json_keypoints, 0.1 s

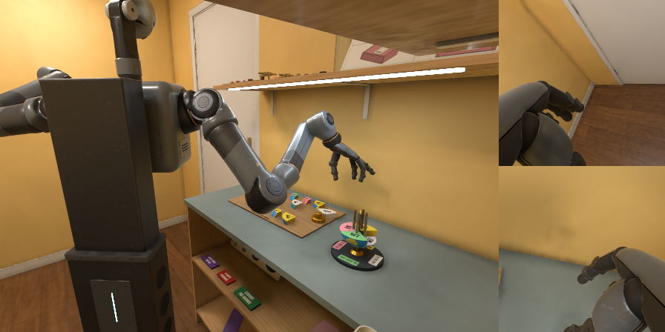R 224 -668 224, -4 3 -100, 15 -99 -4, 87, tips 17 21 123, 28 96 125, 6 153 101, -17 98 121. L 416 443 408, 0 -1 -100, -100 -1 0, 96, tips 17 13 122, 29 -106 123, 6 -107 125, -18 -107 121. Base. Camera -666 -384 495, 97 7 -25, 6 -100 -1
{"right": {"points": [229.1, -671.7, 343.9, 216.3, -615.4, 226.0, 231.9, -721.0, 222.2], "thumb": [16.7, 21.4, 123.2], "index": [28.1, 96.3, 124.9], "middle": [5.6, 153.2, 101.3], "ring": [-17.2, 98.0, 121.4]}, "left": {"points": [416.6, 444.7, 527.6, 358.2, 443.0, 407.8, 474.2, 443.8, 407.4], "thumb": [16.9, 12.7, 122.0], "index": [29.1, -106.0, 123.5], "middle": [5.6, -106.9, 124.6], "ring": [-18.0, -107.0, 121.0]}, "base": [0.0, 0.0, 0.000]}

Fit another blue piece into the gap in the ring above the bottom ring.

{"right": {"points": [284.2, -642.9, 341.4, 258.5, -591.0, 223.4, 301.2, -689.7, 219.7], "thumb": [16.5, 20.5, 123.0], "index": [27.6, 96.3, 124.9], "middle": [5.6, 153.3, 101.2], "ring": [-17.6, 98.2, 121.4]}, "left": {"points": [416.5, 444.8, 527.7, 358.0, 443.0, 407.9, 474.0, 443.9, 407.5]}, "base": [-0.1, 0.0, 0.001]}
